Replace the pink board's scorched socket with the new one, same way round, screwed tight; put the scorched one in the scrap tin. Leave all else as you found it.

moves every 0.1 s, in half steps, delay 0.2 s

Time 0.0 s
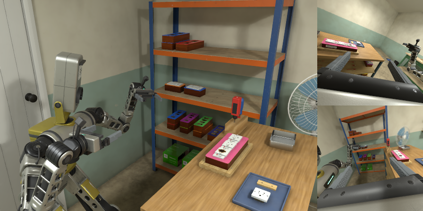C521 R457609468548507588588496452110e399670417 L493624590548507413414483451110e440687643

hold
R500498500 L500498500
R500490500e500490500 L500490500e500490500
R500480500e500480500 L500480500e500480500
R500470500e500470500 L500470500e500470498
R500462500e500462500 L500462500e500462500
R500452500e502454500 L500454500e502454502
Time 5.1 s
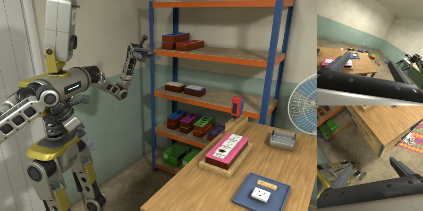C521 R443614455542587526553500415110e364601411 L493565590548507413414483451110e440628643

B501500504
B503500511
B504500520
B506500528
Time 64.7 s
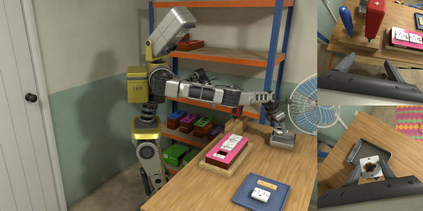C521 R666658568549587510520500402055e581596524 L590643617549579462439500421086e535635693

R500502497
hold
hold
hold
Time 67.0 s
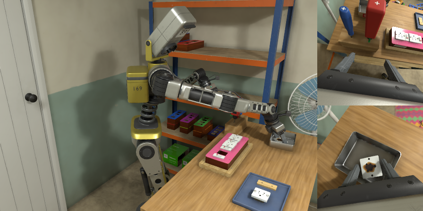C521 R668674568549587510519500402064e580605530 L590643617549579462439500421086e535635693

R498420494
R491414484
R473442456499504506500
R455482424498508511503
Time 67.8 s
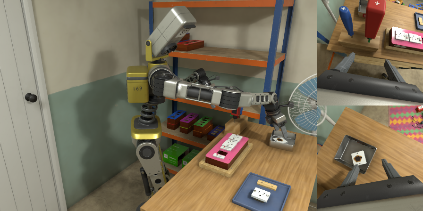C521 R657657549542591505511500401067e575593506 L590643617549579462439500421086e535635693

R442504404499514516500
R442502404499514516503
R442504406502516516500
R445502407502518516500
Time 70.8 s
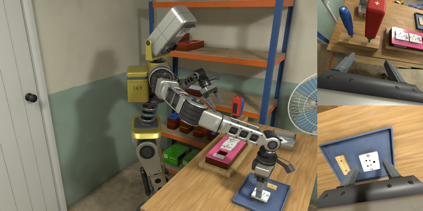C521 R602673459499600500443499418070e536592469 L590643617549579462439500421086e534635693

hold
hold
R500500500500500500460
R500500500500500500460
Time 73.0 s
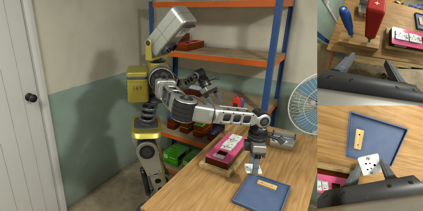C521 R595654478500600499500499400055e525588465 L590643617549579462439500421086e535635693

R463500599501438502500
R463502599501438502500
R463502599503438500500
R463502596503440500500
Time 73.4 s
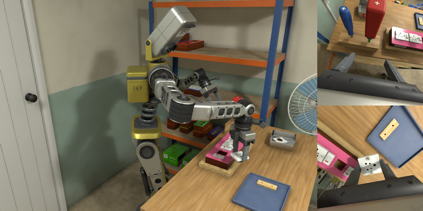C521 R588654499500600499544499410055e525588465 L590643617549579462439500421086e535635693

R468506585501448502500e534498510 Le500500500
R475514568500460500500
R483518545500474500500
R489522525501486502500
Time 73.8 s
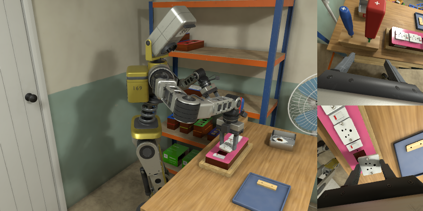C521 R580655518500600499576499436055e532588467 L590643617549579462439500421086e535635693

R495514511
hold
hold
hold
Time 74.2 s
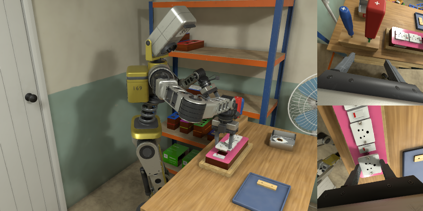C521 R578658523500600500582500443055e534589468 L590643617549579462439500421086e535635693

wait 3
R500510500
R500520500
R500522500
R500520500
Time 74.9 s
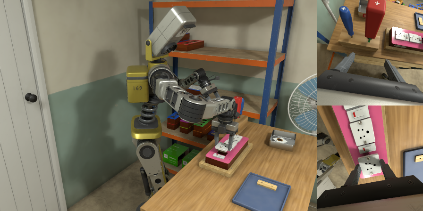C521 R578660523500600500582500443055e534589468 L590643617549579462439500421086e535635693

R500518500
R500516500
R501516502
R500514500
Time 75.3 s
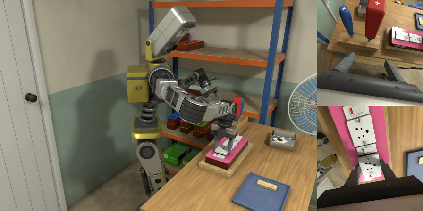C521 R578664523500600500582500443055e535590468 L590643617549579462439500421086e535635693

R500508500
hold
hold
R500502500500500500515
hold
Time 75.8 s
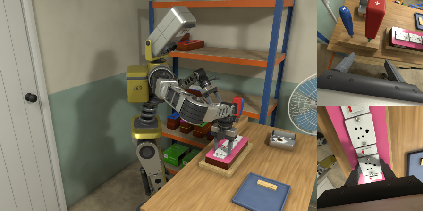C521 R579666523500600500582500443055e535591469 L590643617549579462439500421086e535635693

hold
hold
R500486500
R500464500
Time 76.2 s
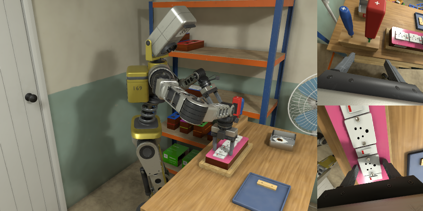C521 R578666523500600500582500443070e535591469 L590643617549579462439500421086e535635693

R499446498
R496438495
R495446494
R496460495
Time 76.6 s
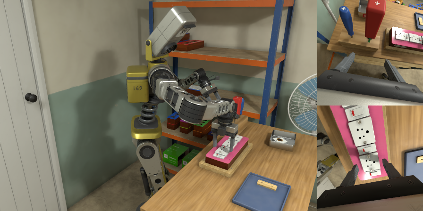C521 R578658523500600500582500443070e533589467 L590643617549579462439500421086e535635693

R498478497
hold
hold
R500500500
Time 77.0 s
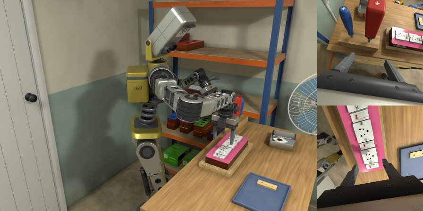C521 R578650522500600500582500443070e531588467 L590643617549579462439500421086e535635693

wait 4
R510488520500512500500
R520474545500526500500
R528460566500538500500e572484531 Le500500500
R535452579500546500500e582474542
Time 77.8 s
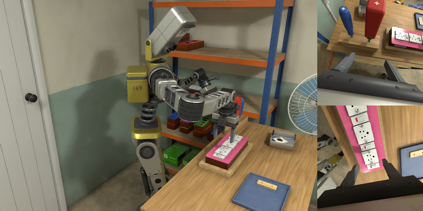C521 R580648526500600500577500436070e536587469 L590643617549579462439500421086e535635693

R537448585500550500500e586476551
R537448585500550500500e584476560
R535450586500550500500
R535450586500550500500
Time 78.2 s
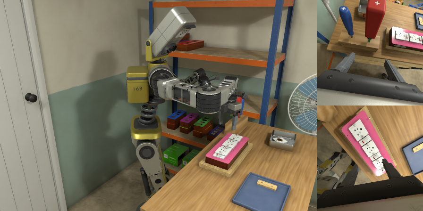C521 R587637543500600500550500413070e554582479 L590642617549579462439500421086e535635693

R537448585502550499500
R537450585502550499500
R538454586500550500500
R538460589500550500500
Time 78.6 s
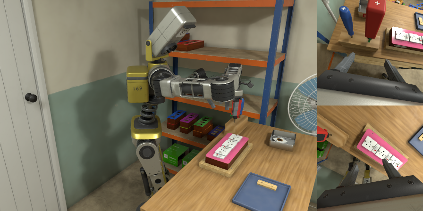C521 R595626561500600500515500401070e568576495 L590643617549579462439500421086e535635693

R540470592502550499500
R541478594502550499500
R541490594500550500500
R540498592500548500500
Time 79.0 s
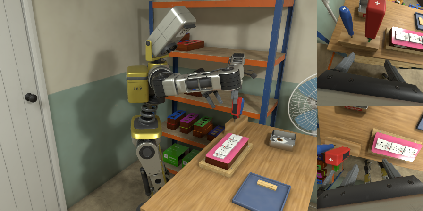C521 R604619581500600500478500402070e577571514 L590643617549579462439500421086e535635693

R536504583500542497500
R529504570500536497500
R522504551502526499500
R516502533502516499500
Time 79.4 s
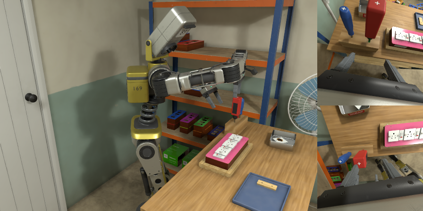C521 R611619599500600500449500414070e581570533 L590643617549579462439500421086e535635693

R508502514500508500500
hold
hold
hold
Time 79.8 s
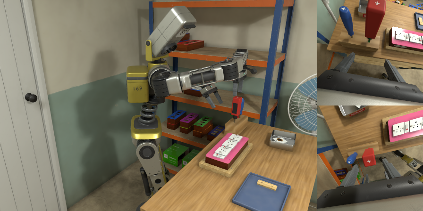C521 R613619603500600500442499419070e581571539 L590643617549579462439500421086e535635693

hold
R504516502
R507534502502498499500
R506548501
R504550499
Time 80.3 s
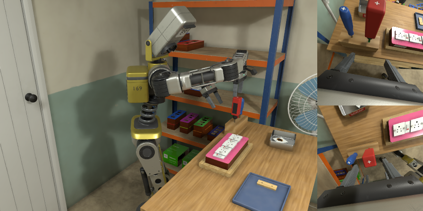C521 R614623603500600500443500418070e581573539 L590643617549579462439500421086e535635693

R500552500
R500548500
R500538500
R500524500
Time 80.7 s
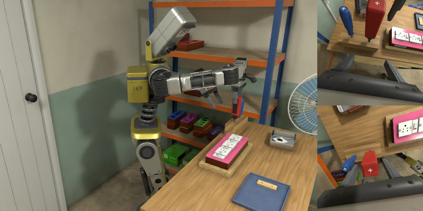C521 R614634603500600500443500418070e582578538 L590643617549579462439500421086e535635693

R500512500
hold
hold
R500500500500500500460
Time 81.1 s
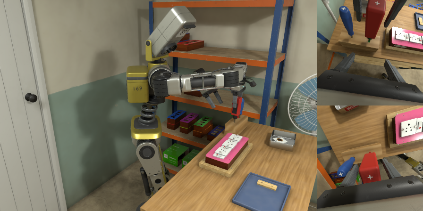C521 R614637603500600500443500418070e582579538 L590643617549579462439500421086e535635693

R500500500500500500460
R500500500500500500460
R500500500500500500460
R500498503502500499490
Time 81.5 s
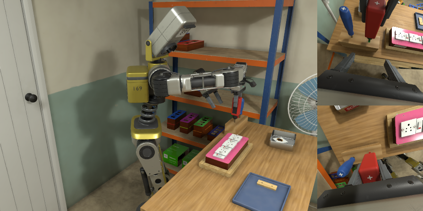C521 R614637603500600500443500418042e582579538 L590643617549579462439500421086e535635693

R500498503502500499490
R501498502502500499490
hold
hold
hold
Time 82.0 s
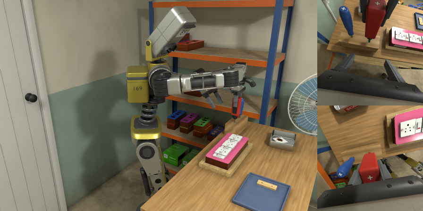C521 R614637603500600500443500418042e582579538 L590643617549579462439500421086e535635693

hold
R501470502
R501442502
R501418502
R499410498502498499500 L499498496
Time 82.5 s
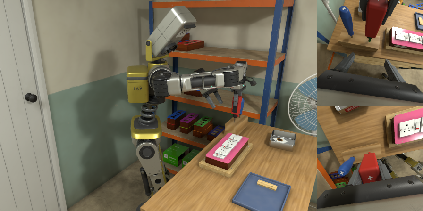C521 R614632603500600499443499418042e582577538 L590643617549579462439500421086e535635693

R493414483502488499500 L498492474494508495500
R483424460502476499500 L498482447486514488500
R471452430500458500500 L496474419477522482500
R460480408500444500500e485488402 L495466402472526478500
